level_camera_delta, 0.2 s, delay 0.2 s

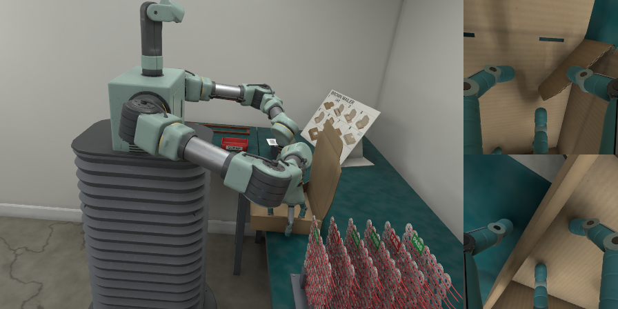R 222 643 921, 0 100 -3, 5 3 100, 77, tips 0 -46 147, 40 23 146, -40 23 147. L 263 614 1114, 23 97 4, 83 -22 52, 71, tips 0 44 145, 38 -22 146, -37 -21 146. Base. Camera 661, 3 41 91, 100 -7 0

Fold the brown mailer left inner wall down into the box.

R499510499498500500498t500500500i497502501m502503501 L459461523496502510499t500499500i500500500m500500500 B500500500
